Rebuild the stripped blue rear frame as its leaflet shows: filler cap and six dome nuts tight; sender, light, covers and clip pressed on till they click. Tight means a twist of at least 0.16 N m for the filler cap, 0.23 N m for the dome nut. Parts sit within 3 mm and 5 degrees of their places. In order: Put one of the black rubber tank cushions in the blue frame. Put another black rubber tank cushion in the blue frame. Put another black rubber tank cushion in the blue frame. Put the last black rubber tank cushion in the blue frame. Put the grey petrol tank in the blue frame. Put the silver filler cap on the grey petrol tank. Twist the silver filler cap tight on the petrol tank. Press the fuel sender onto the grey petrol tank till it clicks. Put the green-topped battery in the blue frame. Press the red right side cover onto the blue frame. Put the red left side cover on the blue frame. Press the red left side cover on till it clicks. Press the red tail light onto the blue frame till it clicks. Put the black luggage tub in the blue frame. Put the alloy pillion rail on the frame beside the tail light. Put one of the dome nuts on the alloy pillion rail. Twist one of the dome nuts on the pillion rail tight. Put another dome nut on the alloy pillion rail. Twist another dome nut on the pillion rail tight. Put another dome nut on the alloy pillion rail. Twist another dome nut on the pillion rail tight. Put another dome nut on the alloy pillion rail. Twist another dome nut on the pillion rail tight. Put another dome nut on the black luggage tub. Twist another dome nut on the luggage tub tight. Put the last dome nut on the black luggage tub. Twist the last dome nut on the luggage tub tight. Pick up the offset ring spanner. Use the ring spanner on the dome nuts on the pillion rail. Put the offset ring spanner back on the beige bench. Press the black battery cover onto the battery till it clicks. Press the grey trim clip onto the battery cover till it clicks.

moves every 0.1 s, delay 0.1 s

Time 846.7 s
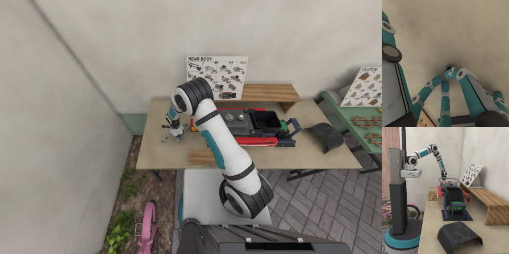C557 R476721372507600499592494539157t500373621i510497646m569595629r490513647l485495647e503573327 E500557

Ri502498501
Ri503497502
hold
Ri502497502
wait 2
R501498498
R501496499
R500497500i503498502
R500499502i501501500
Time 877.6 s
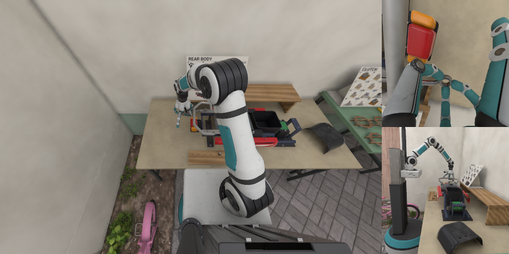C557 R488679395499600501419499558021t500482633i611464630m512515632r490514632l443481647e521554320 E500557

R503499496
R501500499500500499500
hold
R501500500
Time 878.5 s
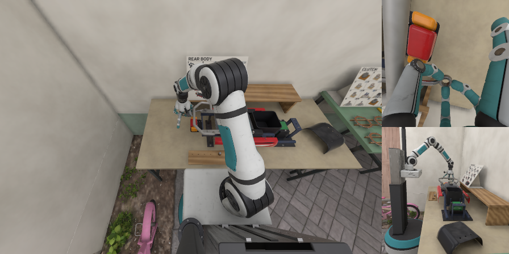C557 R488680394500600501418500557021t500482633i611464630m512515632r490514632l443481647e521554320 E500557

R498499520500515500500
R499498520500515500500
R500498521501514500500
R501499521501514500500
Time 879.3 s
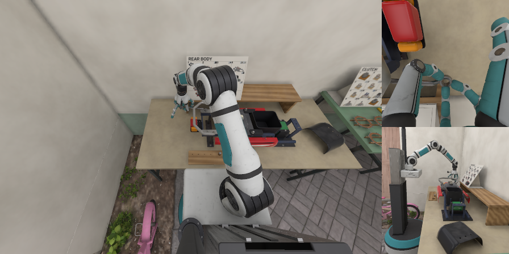C557 R487680410501600500447500585021t500482633i611464630m512515632r490514632l443481647e519564329 E500557

R507498520500514500500
R507499518500513500500
R505499511501508500500
R502498502
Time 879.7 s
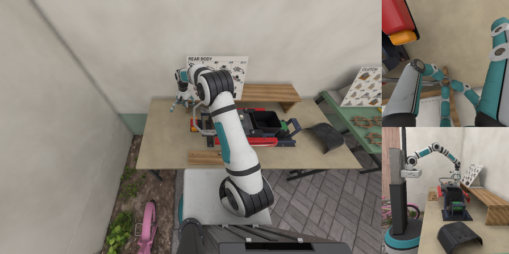C557 R489680419501600500466500594021t500482633i611464630m512515632r490514632l443481647e520570334 E500557

R500497494501497500500
R498498489500493500500
R498499487500491500500
R498499488500492500500
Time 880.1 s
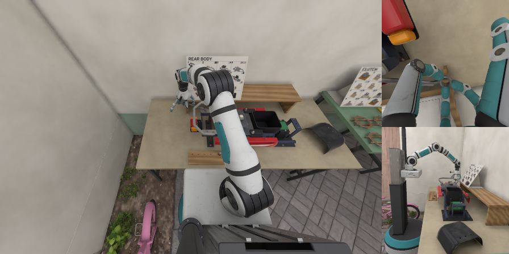C557 R488680418501600501464499593021t500482633i611464630m512515632r490514632l443481647e520569333 E500557

hold
hold
R501499499
hold
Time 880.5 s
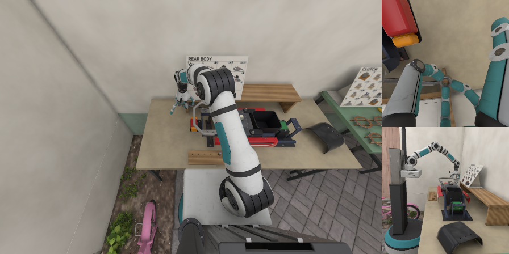C557 R488680415501600501457499590021t500482633i611464630m512515632r490514632l443481647e520567331 E500557

hold
R500500496500498498500
R499501493500496497500
R499500492499495497500
R499499493499496498500
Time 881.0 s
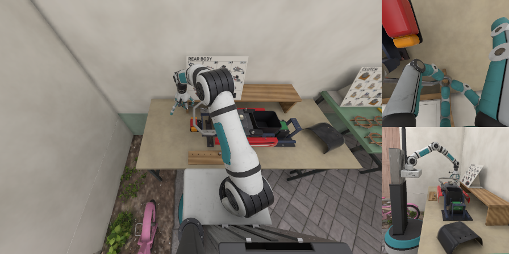C557 R487681414503600501455501589021t500482633i611464630m512515632r490514632l443481647e519567331 E500557

R501499501500501498500
R503499508500505497500
R502499503499502497500
R499498494499497497500
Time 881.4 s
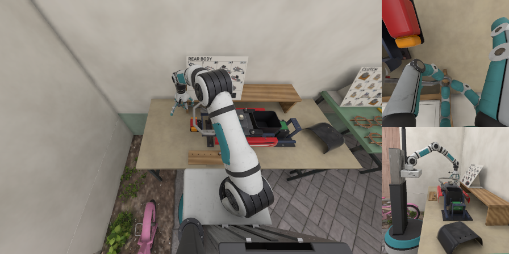C557 R487681415506600500455503589021t500482633i611464630m512515632r490514632l443481647e518569332 E500557

R499496493
R501495499500500499500
R502495502500502499500
R502495501
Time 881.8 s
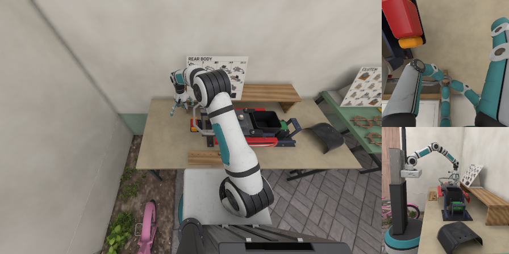C557 R487680414509600499453505588021t500482633i611464630m512515632r490514632l443481647e517569332 E500557

hold
hold
hold
hold
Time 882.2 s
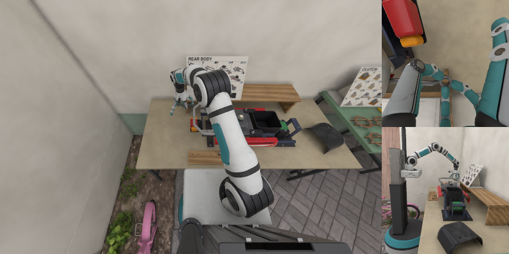C557 R487679414510600499454505589021t500482633i611464630m512515632r490514632l443481647e517569331 E500557

R491499495
R479498491
R469498487
R464499485
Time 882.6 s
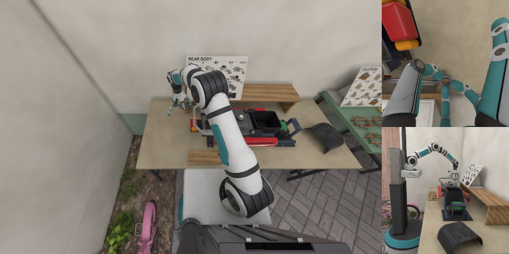C557 R481679412510600499454505589021t500482633i611464630m512516633r490514632l443481647e515569331 E500557

R461499484
R461498484
R466498484500503501500
R474498483500507501500
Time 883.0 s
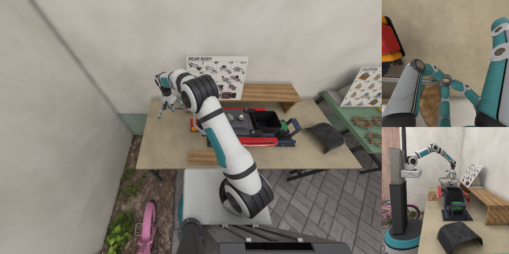C557 R465679406510600499455505589021t500482633i611464630m512515633r490514632l443481647e508571328 E500557

R488499483501513501500
R502498484501519501500
R513498484501524501500
R520499484501527501500
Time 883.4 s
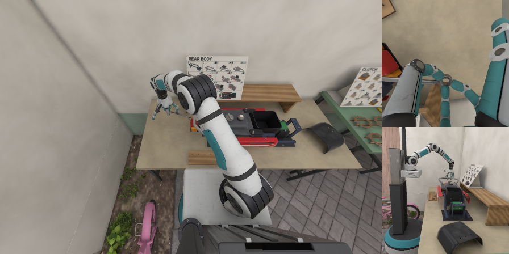C557 R461679399508600498476504597021t500482633i611464630m512515633r490514632l443481647e505569325 E500557

R522502483501528501500
R521506484501527501500
R519515486500525501500
R517524488500522501500
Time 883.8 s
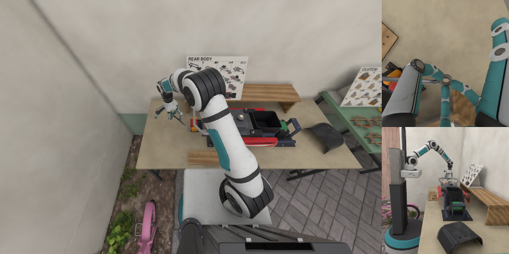C557 R469681393505600497516502599021t500482633i611464630m512515633r490514632l443481647e510562322 E500557

R516532489500519500500
R515537490500518500500
R514540490500517500500
R513540490500516500500
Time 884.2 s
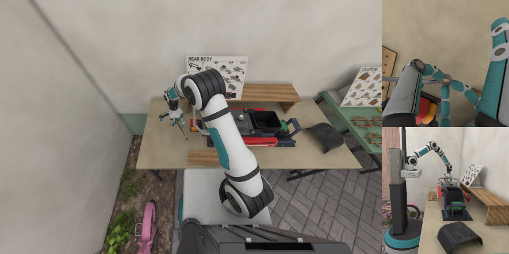C557 R475696388504600496544502590021t500482633i611464630m512515633r490514632l443481647e511564325 E500557

R511536491500514500500
R509531493500511501500
R507524495500507501500
R505518496500504500500
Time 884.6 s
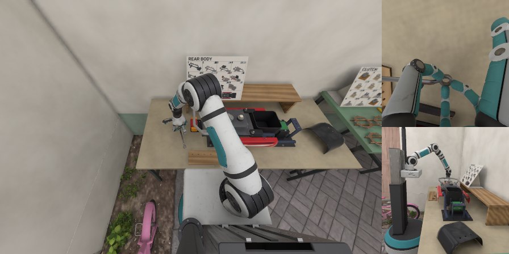C557 R479712385502600495560503580021t500482633i611464630m512515633r490514632l443481647e510571329 E500557

R502512498
R500507499
hold
R501500499
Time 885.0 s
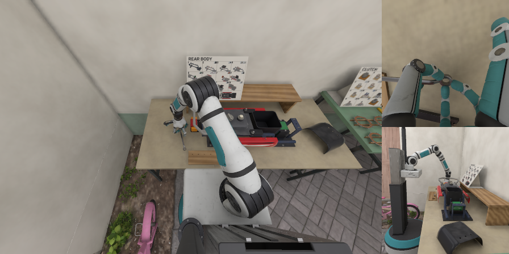C557 R480717385503600495562502579021t500482633i611464630m512515633r490514632l443481647e509574331 E500557

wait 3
Rl488496500
Rl482495498
Rl482495497
Rl482494496
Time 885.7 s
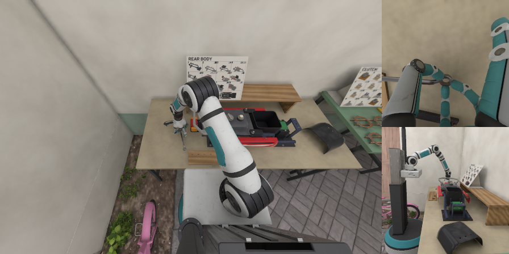C557 R480717385503600495562502579021t500482633i611464630m512515633r490514632l430478647e509575331 E500557

Rl483494495
Rl483494493
Rl484495492
Rl487496494
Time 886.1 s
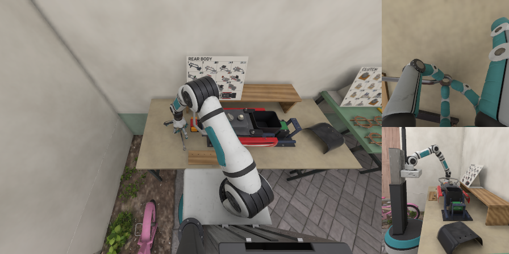C557 R480717385503600495562502579021t500482633i611464630m512515633r490514632l412471642e509575331 E500557

hold
hold
Rl494498497
hold
Rl494498497
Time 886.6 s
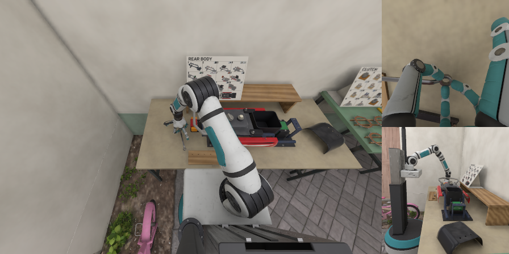C557 R480717385503600495562502579021t500482633i611464630m512515633r490514632l396466634e509575331 E500557

Rl495498497
Rl495498497
Rl496499497
Rl497499498
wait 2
R501505499
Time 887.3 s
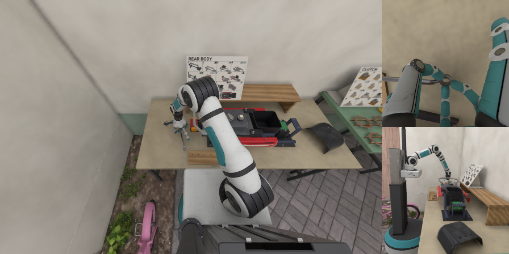C557 R480717385503600495562502579021t500482633i611464630m512515633r490514632l388464629e509575331 E500557

R501512499
R501515499
R501514499
R501511499
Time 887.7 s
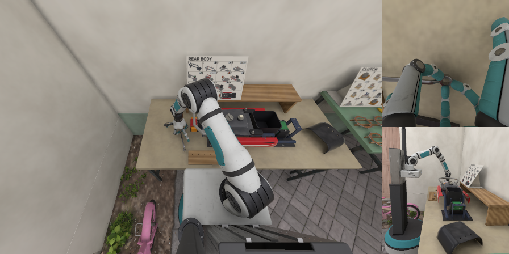C557 R480722385503600495562502579021t500482633i611464630m512515633r490514632l388464629e508578333 E500557

R501509499
R500505500
R500503500
R501501499
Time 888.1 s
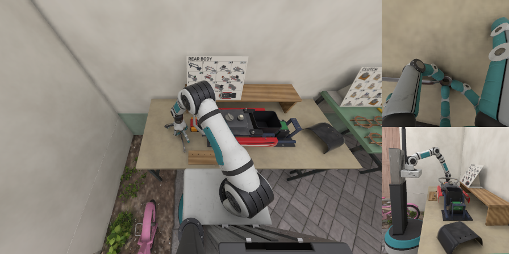C557 R479726385503600495562502579021t500482633i611464630m512515633r490514632l388464629e507581334 E500557

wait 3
Rt500514489m491488490r507490492
Rt500505496m497496497r503496497
Rt500499500m500500501r500501500
Rm500501500
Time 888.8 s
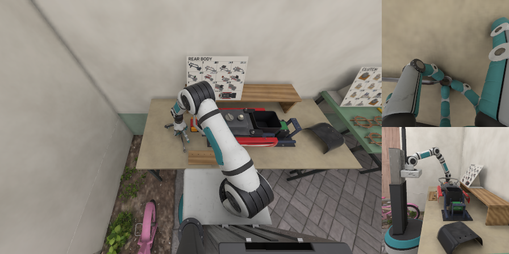C557 R480726385502600495562502579021t500482633i611464630m512515633r490514632l388464629e507582334 E500557

Rt500499500m501501500r499501500
Rt500499500m501501499r499501500
Rt500497500m502503500r498502500
Rt500492500m504505500r496506500
Rt500492500i501500500m504506500r495507500l499500500
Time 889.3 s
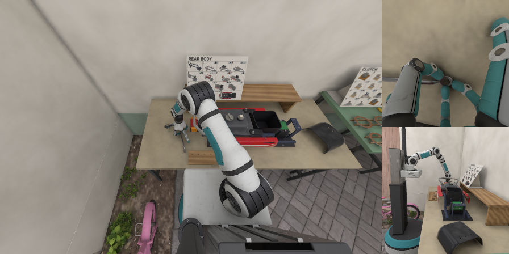C557 R480726385503600495562502579025t500479633i611464630m513517633r489516632l388464629e507582334 E500557

Rt500495500i500500501m502504500
Ri500500501
Ri501500500
hold
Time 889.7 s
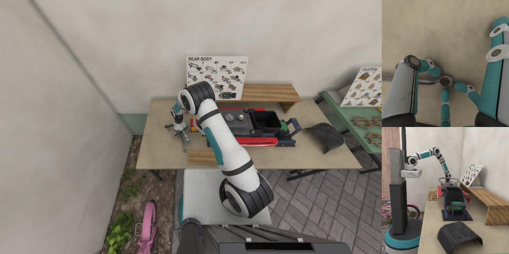C557 R480726385503600495562502579040t500472633i612464629m516523633r484522632l387463629e507582334 E500557

hold
R501497499
R501495499
R501492499
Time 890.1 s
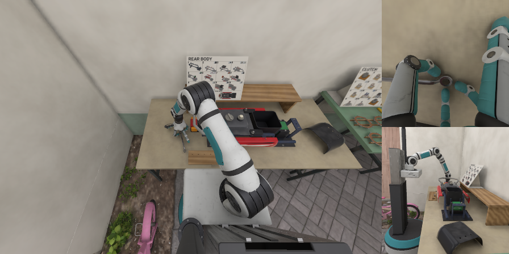C557 R480726385503600495562502579040t500472633i612464630m516523633r484523632l387463629e507581334 E500557

R500489499
R500484500
R500482500
R501488499
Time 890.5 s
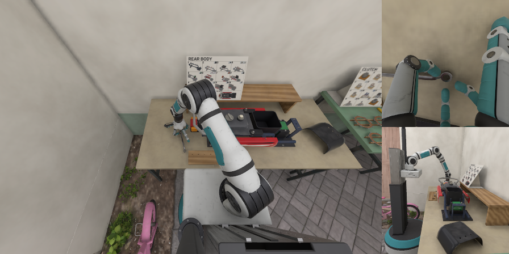C557 R480722385503600495562502579040t500472633i612464630m516523633r484523632l387463629e508578333 E500557

hold
hold
hold
R501484499
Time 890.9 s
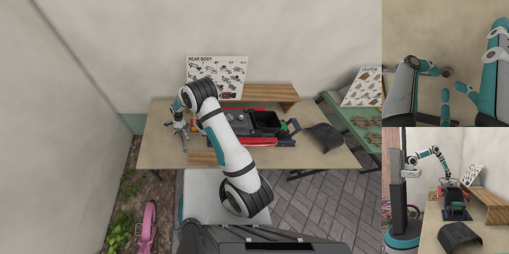C557 R480719385503600495562502579040t500472633i612464630m516523633r484523632l387463629e509576332 E500557

R501467499
R501451500
R501444499
R501438500
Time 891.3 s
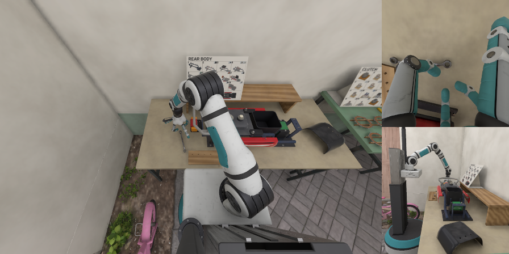C557 R480704385502600495562502579040t500472633i612464630m516523633r484523632l387463629e511568328 E500557

R501436499
R501435499
R502436499500500500500
R508443499
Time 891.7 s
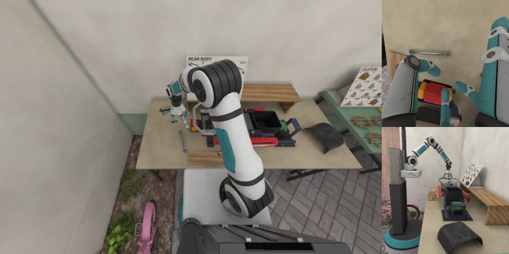C557 R480677385502600495562502579040t500472633i612464630m516523633r484523632l387463629e516554318 E500557

R518452499500499500500
R532466499499497500500
R544479498499495500500
R555490498500494500500
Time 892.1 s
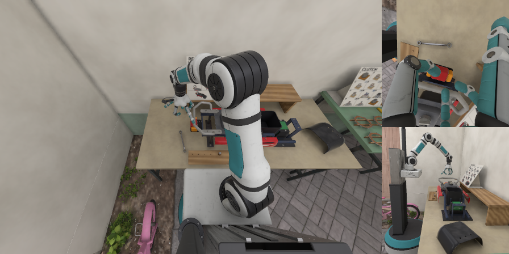C557 R492659384502600495558503581040t500472633i612464630m516523633r484523632l387463629e526543308 E500557

R562496498500493500500
R565499498500493500500
R565500498500493500500
R565499497500494500500
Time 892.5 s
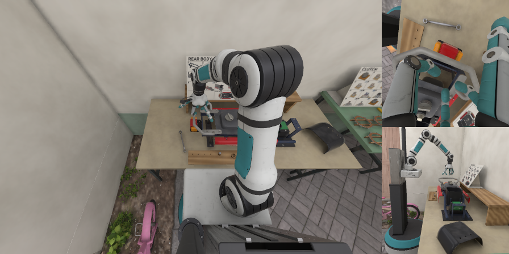C557 R515658384501600496551503586040t500472633i612464630m516523633r484523632l387463629e534539305 E500557

R565499497500494500500
R565499498501493500500
R564500498501493499500
R564499497500493499500
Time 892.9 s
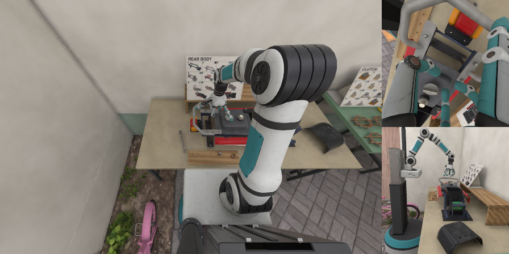C557 R542658383501600497542503591040t500472633i612464630m516523633r484523632l387464629e544537302 E500557

R565499498500493500500
R565499498500493500500
R565499498500493499500
R565499498500493499500
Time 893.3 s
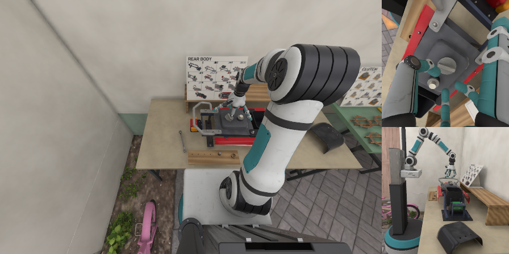C557 R570658382500600497532503595040t500472633i612464630m516523633r484523632l387463629e552537302 E500557

R565500498501494500500
R564500498501494500500
R564499498500493499500
R564499498500493499500
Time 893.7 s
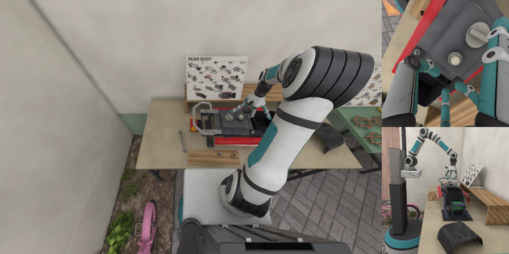C557 R597658381500600497523503597040t500472633i612464630m516523633r484523632l387463629e562540304 E500557

R564500498500493499500
R564500497501494500500
R564499498501494500500
R564499498500493499500
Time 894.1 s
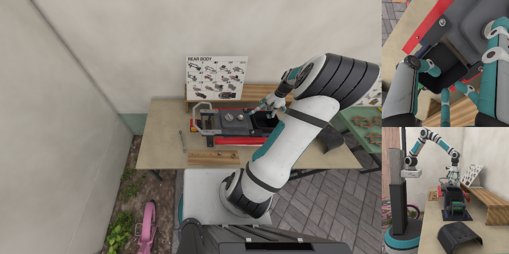C557 R624658380500600498513502599040t500472633i612464630m516523633r484523632l387463629e573545307 E500557

R564499498500493499500
R564500498501493499500
R564499498501493499500
R563499498500493500500
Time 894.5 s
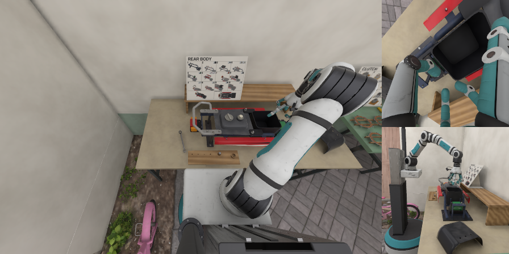C557 R655658379500600498501502600040t500472633i612464630m516523633r484523632l387463629e590558311 E500557

R562500498500494500500
R556506498501494499500
R548514498501495499500
R535525498501497499500
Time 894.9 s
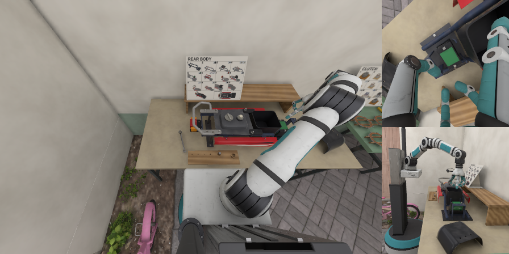C557 R677660379500600498492501600040t500472633i612464630m516523633r484523632l387463629e601571314 E500557

R522535498500498499500
R509537500
R502534500
R499520499501500499500
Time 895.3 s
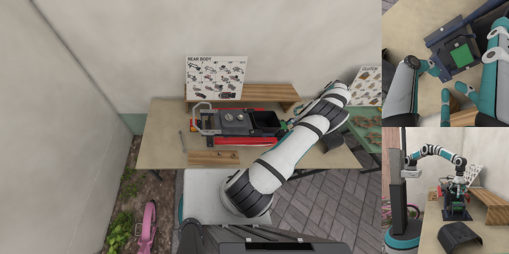C557 R686677378500600498490502599040t500472633i612464630m516523633r484523632l387463629e610588316 E500557

hold
hold
hold
hold
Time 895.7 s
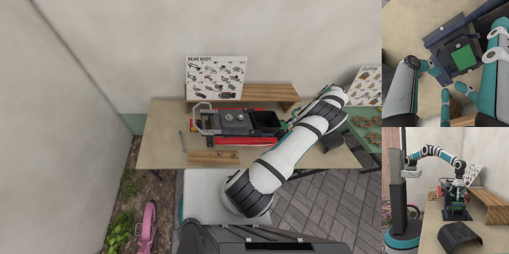C557 R686679378500600499490501599040t500472633i612464630m516523633r484523632l387463629e610588316 E500557

hold
R498498499
R497498499
hold
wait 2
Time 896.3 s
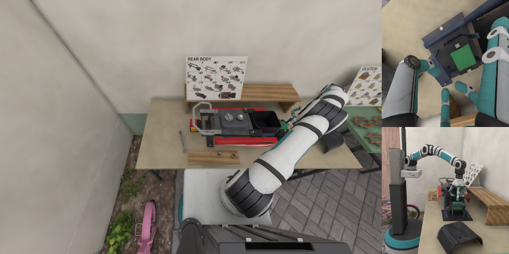C557 R685678378501600499490501599040t500472633i612464630m516523633r484523632l387463629e609587316 E500557

Rt500496502m502503502r498503503
R499499499t500476510m514519511r486520512
Rt500443509m534547511r466547511
Rt500429497m543559498r457559498
Rt500440484m537550486r463550486
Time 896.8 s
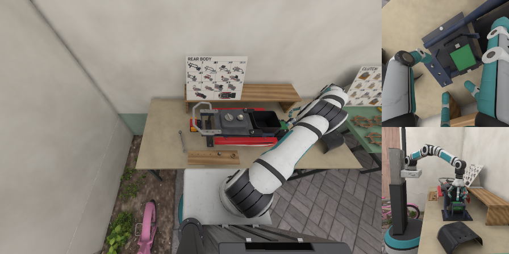C557 R685679378500600499490501599119t500431645i612464630m539554647r461554647l387463629e609587316 E500557

Rt500468485m523531483r477531483
Rt500486491
hold
hold
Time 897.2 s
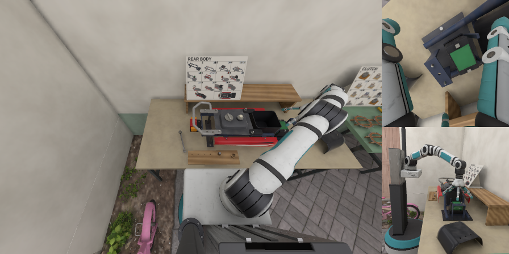C557 R685679378500600499490501599158t500384628i612464630m569595630r431595630l387463629e609587316 E500557

R490493499500498500500
R481488499500496500500
R477484499500496500500
R478486499500496500500
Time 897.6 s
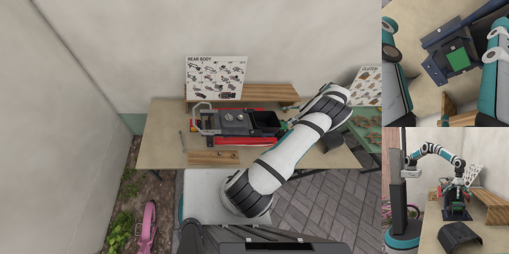C557 R680676378501600499486501599158t500383627i612464630m569596629r431596629l387463629e607582316 E500557

R486491500
hold
hold
hold
